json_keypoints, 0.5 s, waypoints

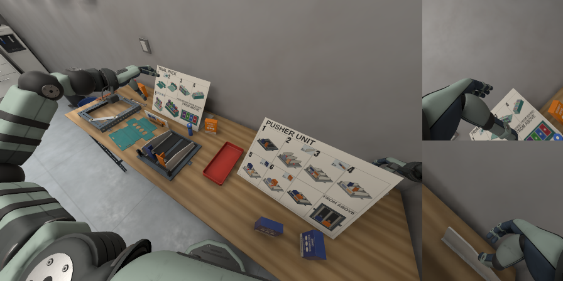R 560 -568 113, 6 16 -98, 94 -35 0, 30, tips 12 18 104, 20 61 105, 5 61 105, -8 34 56. L 564 354 371, 51 -33 -80, -74 31 -60, 81, tips 13 10 103, 18 -89 104, 3 -90 105, -11 -90 102. Base. Camera 130 18 636, 64 15 -75, 23 -97 0
{"right": {"points": [552.5, -587.3, 230.7, 536.3, -559.0, 112.5, 583.1, -576.3, 112.5], "thumb": [12.2, 18.3, 104.0], "index": [20.1, 60.6, 105.2], "middle": [5.0, 60.9, 104.6], "ring": [-8.3, 33.9, 55.6]}, "left": {"points": [502.9, 392.8, 466.9, 527.2, 369.3, 341.3, 601.2, 337.8, 401.7], "thumb": [12.6, 10.3, 103.3], "index": [17.7, -89.0, 104.3], "middle": [3.4, -89.5, 105.3], "ring": [-10.5, -90.1, 102.1]}, "base": [0.0, 0.0, 0.000]}

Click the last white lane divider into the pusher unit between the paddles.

{"right": {"points": [550.3, -594.4, 177.0, 536.9, -567.1, 58.9, 578.1, -582.3, 58.8], "thumb": [12.3, 20.8, 104.0], "index": [20.1, 57.5, 105.2], "middle": [5.0, 58.9, 104.6], "ring": [-8.3, 32.9, 55.6]}, "left": {"points": [503.0, 392.5, 467.0, 527.3, 368.9, 341.3, 601.3, 337.5, 401.8]}}
